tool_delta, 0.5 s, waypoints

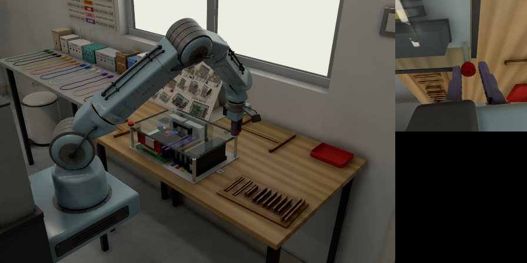R 133 627 1199, 0 100 0, 58 0 82, 27. Base. Camera 742, 0 46 89, 100 0 0

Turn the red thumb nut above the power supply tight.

R507507500500500607491 B500500500
